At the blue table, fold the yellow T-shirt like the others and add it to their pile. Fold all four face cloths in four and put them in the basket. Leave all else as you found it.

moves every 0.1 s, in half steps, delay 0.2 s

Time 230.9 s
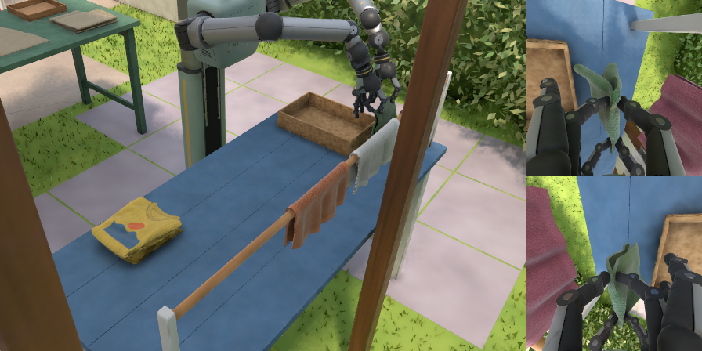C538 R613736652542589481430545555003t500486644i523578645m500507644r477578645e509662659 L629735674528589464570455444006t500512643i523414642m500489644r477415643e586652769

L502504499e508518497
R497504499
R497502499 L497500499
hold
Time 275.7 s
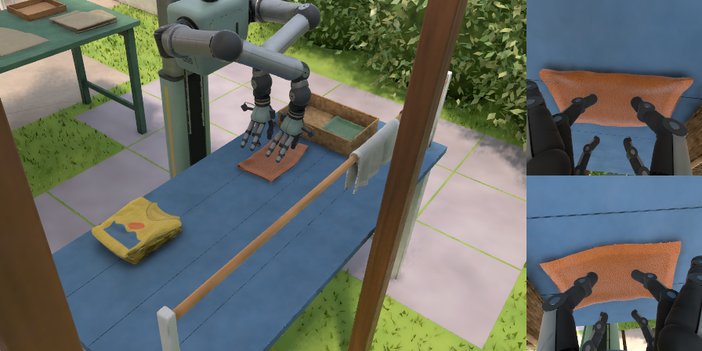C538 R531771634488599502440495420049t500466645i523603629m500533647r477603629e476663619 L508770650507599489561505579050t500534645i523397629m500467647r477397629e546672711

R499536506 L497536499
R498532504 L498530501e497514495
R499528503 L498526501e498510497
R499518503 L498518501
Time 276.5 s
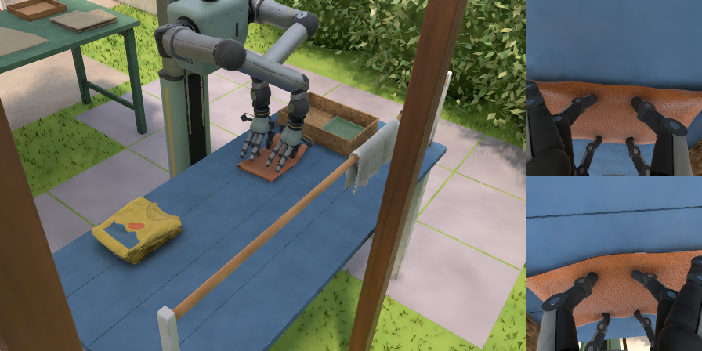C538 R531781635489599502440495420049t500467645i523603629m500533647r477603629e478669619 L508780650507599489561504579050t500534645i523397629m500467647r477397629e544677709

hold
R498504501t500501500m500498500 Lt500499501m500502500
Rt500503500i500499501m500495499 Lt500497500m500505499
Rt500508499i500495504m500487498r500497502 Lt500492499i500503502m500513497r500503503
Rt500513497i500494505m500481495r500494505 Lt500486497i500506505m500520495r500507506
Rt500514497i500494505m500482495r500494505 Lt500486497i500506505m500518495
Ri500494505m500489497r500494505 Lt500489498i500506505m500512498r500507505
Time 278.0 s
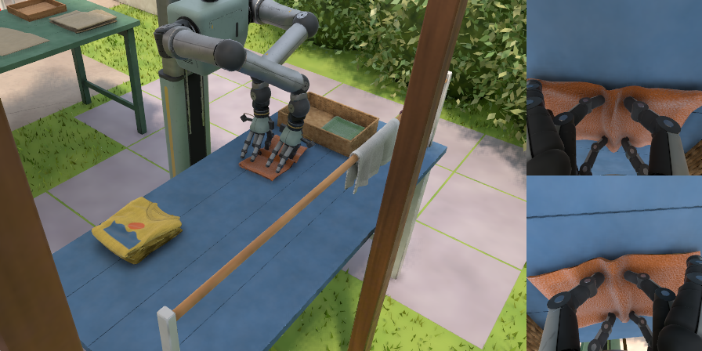C538 R531781635489599502440495420033t500475644i523601630m500525646r477601630e478669619 L508780650507599489561505579032t500525644i523399630m500475646r477401632e544677709

Rt500498501m500500501 Lt500503501m500500501
Rt500502500m500494499 Lt500498500m500505499
Rt500508498i500496503m500486496r500496503 Lt500492498i500503503m500513496r500504503
Rt500514496i500494505m500479493r500494505 Lt500487496i500506505m500520493r500506505
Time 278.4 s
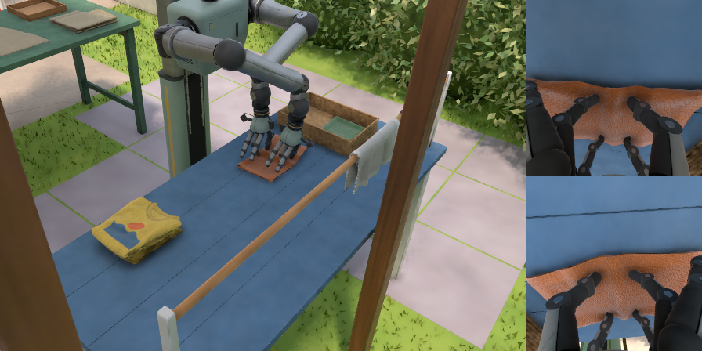C538 R531781635489599502440495420039t500472645i523602629m500529647r477602629e478669619 L508780650507599489561505579039t500527645i523397629m500471647r477398629e544677709

Rt500514496i500494505m500481494r500494505 Lt500487496i500506505m500519494r500506505
Rt500511497i500494505r500494505 Lt500489497i500506505m500513496r500506505
Rt500506500i500494505m500495500r500494505 Lt500492499i500506505m500508499r500506505
Rt500503501i500493505m500500502r500493505 L498502501t500495500i500506505m500503501r500507505
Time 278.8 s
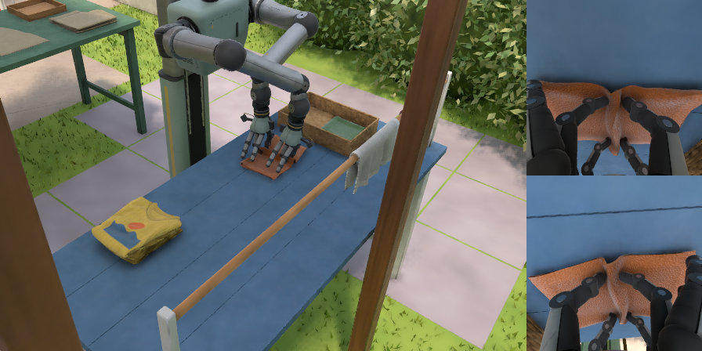C538 R531782635489599502440495420009t500483642i523597634m500510642r477597634e478670619 L508780650507599489561505579011t500518642i523403634m500489642r477403634e544677709

Rt500502501i500493504r500493504 Lt500495500i500506504m500504500r500507504
Ri500493504m500501501r500493504 Li500504503m500503500r500506504
Ri500494503r500494504 Lt500495499i500503502m500504499r500506504
Rt500501500i500497502m500501501r500497502 Lt500495499i500504502r500507504
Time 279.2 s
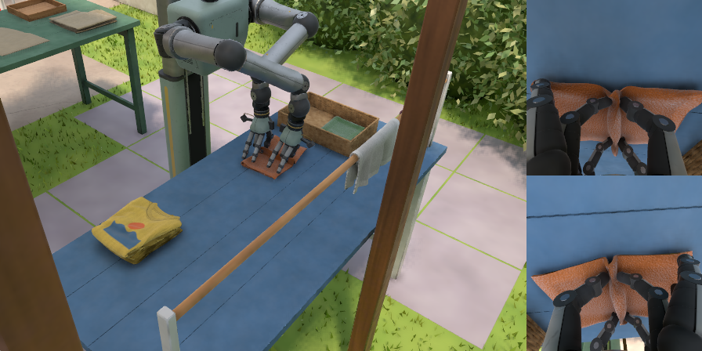C538 R531781635489599502440495420009t500484643i523589639m500511644r477589639e478670619 L508780650507599489561505579008t500515643i523410639m500490643r477412640e544677709

Rt500502500i500502499m500499500r500502499 Lt500494499i500501501m500505499r500503502
Rt500506499i500503499m500493498r500502498 Lt500491497i500501501m500511496
Rt500510496i500499500m500486494r500499500 Lt500490496i500503501m500512495r500501500
Rt500510496i500495503r500495503 Lt500490497i500501500m500511496r500500499
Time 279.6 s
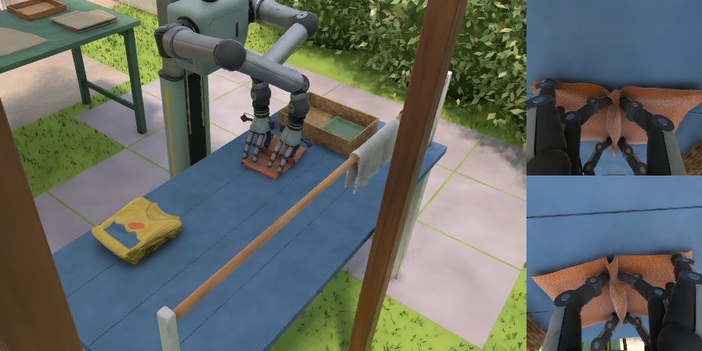C538 R531781635489599502440495420010t500485644i523586641m500512645r477586641e478670619 L508780650507599489561505579008t500515643i523412641m500489644r477417643e544677709

Rm500487495r500495503 Li500499499m500511496
Rt500510497i500494503r500494503 Lm500512495r500502501
Rr500495502 Lt500490496m500513495r500505502
Rt500510496m500486494 Lt500489496
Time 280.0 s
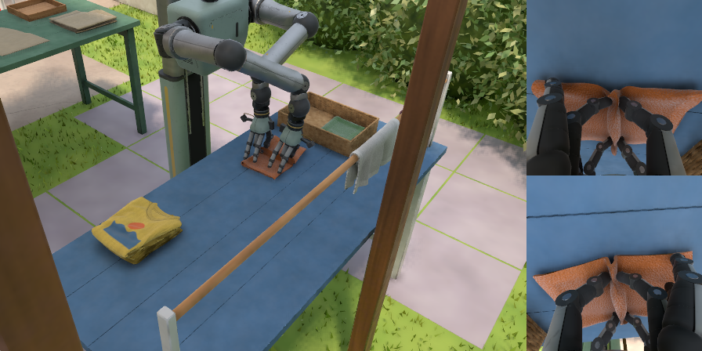C538 R531781635489599502440495420006t500486643i523583643m500510644r477583643e478670619 L508780650507599489561505579006t500513644i523417644m500490644r477417642e544677709

Rt500511496i500497501r500498501
Lm500514494
hold
Rm500485494
hold
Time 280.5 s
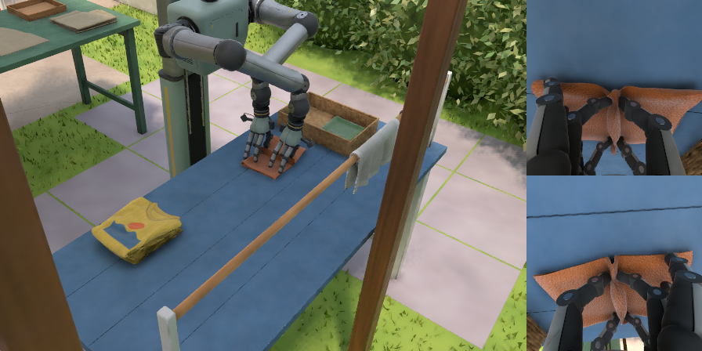C538 R531781635489599502440495420006t500487644i523578645m500510645r477578645e478670619 L508780650507599489561505579005t500513644i523416643m500490644r477422645e544677709

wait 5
R498500501 L498502501
R498496501 L498498501
R498490501 L498492501
R498484501 L498484501
R499476503 L498476501
R499470503 L499470503
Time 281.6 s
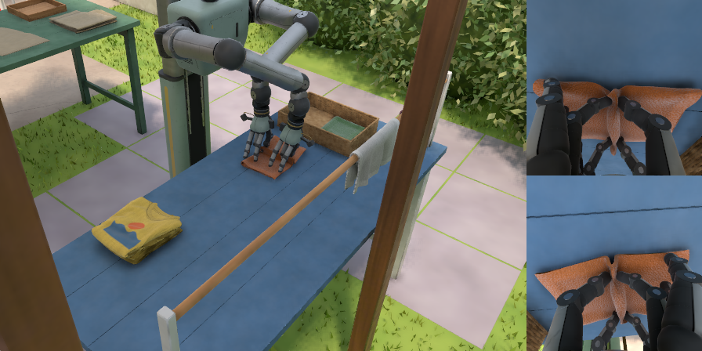C538 R531779635489599502440495420006t500487644i523578645m500510645r477578645e477668619 L508778650507599489561505579005t500513644i523416643m500490644r477422645e545676709

R501464502t500511495 L499464503t500489496
R499460503 L499460503
R501456504 L502458503
R501454504 L502456503t500489495m500515493
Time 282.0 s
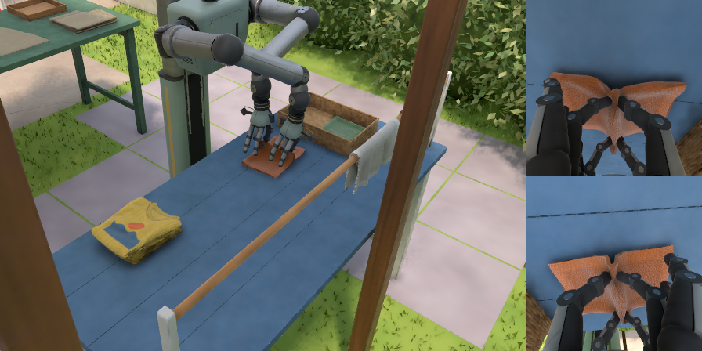C538 R531772635489599502440495420006t500487644i523578645m500510645r477578645e476663619 L508770650507599489561505579005t500512644i523416643m500490645r477422645e545671710

R501456504 L501456504e498464508
R501456504 L501456504e494454509
R501456504 L503456505e494450512
R502456506 L503456505e497458514
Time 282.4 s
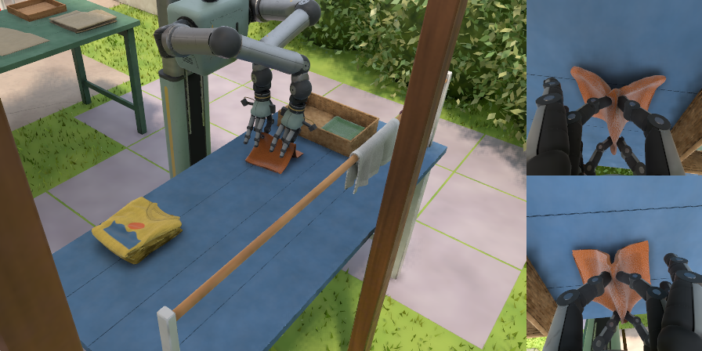C538 R531762636489599502440495420006t500487644i523578645m500510645r477578645e474658620 L508760651507599489561505579005t500512644i523416643m500490645r477422645e545664713

R503456508 L503456508e500468514
R504456509 L503458508e503472515
R506456508 L505458507e501470516
R503460508 L505460507e497464517
